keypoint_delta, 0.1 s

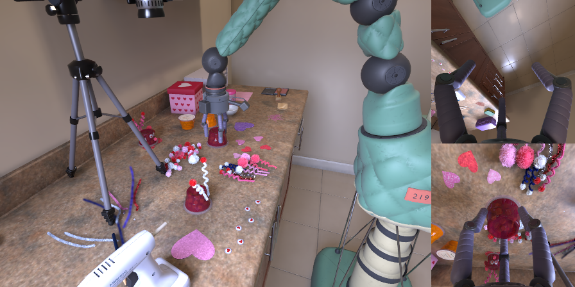R -8 392 769, 0 100 0, 29 0 -96, 62. L 408 191 251, 0 100 0, 93 0 -38, 102. Camera 482, -2 48 87, 100 4 0

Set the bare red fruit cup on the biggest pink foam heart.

R520498430503500495501500503 L499500500500501500500500500
